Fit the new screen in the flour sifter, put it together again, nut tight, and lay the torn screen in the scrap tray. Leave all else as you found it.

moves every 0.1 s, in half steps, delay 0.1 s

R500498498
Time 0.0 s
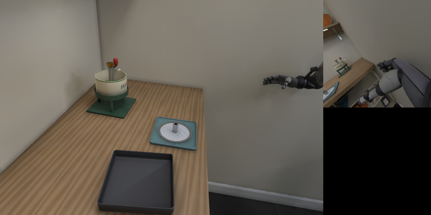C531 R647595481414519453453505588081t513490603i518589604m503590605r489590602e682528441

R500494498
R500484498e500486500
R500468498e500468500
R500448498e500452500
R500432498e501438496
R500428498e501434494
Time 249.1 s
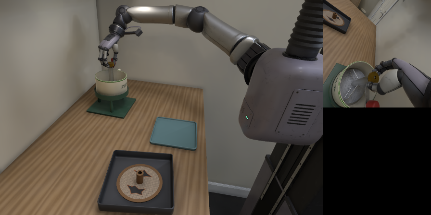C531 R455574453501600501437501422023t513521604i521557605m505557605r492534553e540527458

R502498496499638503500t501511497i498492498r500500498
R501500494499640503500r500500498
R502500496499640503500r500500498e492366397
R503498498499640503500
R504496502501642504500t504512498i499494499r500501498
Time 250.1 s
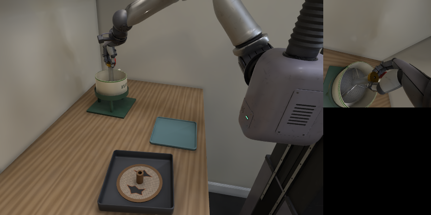C531 R455574453501600499447501585023t514521604i520557606m505556605r492535548e537496424

R501498497503638501500t500509498i499494499
R501498494503622501500t500511497r500501499e429588475
R501500494502600499500t501514496
R503500493500566500500i499495498
Ri499494498m500496499
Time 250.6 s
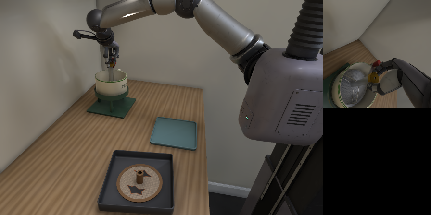C531 R455574453500600500526500597023t512520604i520556606m505556605r492536547e522509413

hold
R503498498t502508498i499495498m500497499
Ri499495499
hold
Rt501506499i500496499
Rt500502500i500499500m500499500
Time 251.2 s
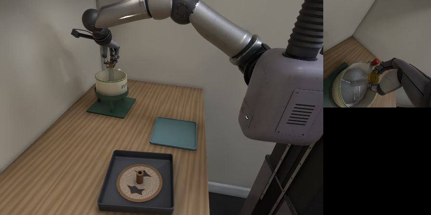C531 R455574453500600500536500593024t513520604i520557605m505556605r492536547e520513414

R502498499500492500500t500499500i500501500m500501500
R501498497500470500500t500498500i500502500m500503500
R501498497500442500500t500497500i500504500m500504500
R502496499500408500500
R503496498500380500500i500503500m500504500r500499501
R505496497500362500500r500499504e581414547
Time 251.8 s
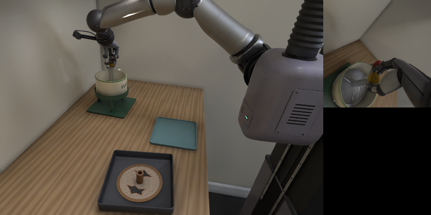C531 R455574453500600500513500599031t512517604i520561606m505560605r492536547e523508413

R504496495500352500500
R503498493498348501500r500499504
R501498494498350501500r500499504
R501496494499368503500r500499504
R499494496501392504500e568544647
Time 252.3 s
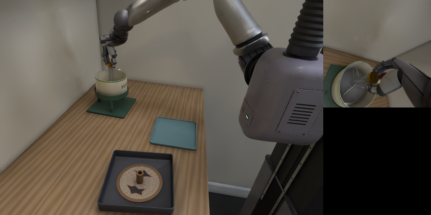C531 R455574453502600500427502569034t512516604i520562606m505563605r492535552e539495428

R499494498501430504500
Rr500500501
R500496500501484502500
hold
R502498499500498500500
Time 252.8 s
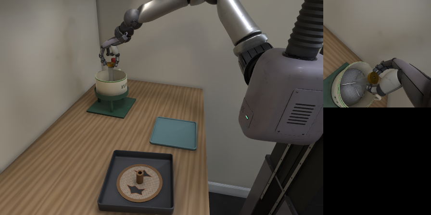C531 R455573453500600500404500527034t512516604i520562606m505563605r492534555e547501446

hold
hold
Rt500504500i500495500m500496500
Rt500505500i500494500m500495500
Ri500494500m500495500
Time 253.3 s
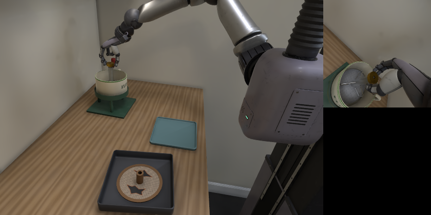C531 R455573453500600500403500526033t513517604i520561606m505562605r492534555e548501447

Rt500504500i500499500m500495500
Rt500499500m500495500
Rm500497500
Rt501512497i499491498m500495498r500500499
R502500496t502522493i498486496m500490495r500500497
R502498496500502500500t502521494
